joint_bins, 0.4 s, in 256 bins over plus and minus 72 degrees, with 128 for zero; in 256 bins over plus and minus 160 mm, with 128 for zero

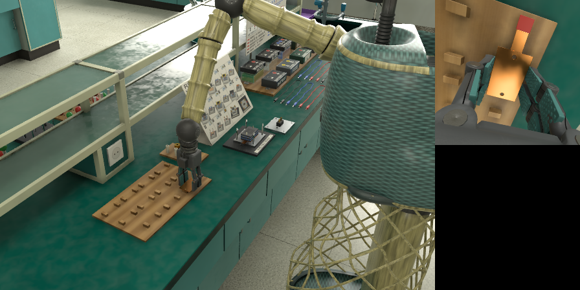R joints 114 1 33 103 113 33 6, 659 44 865, 1 0 -100, -94 33 -1, 49. Torso joints 759. Base. Camera 233 1411 1934, 19 -82 -53, -97 -22 0

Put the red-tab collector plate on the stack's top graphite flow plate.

131 129 129 130 130 130 127 102 128 128 128 128
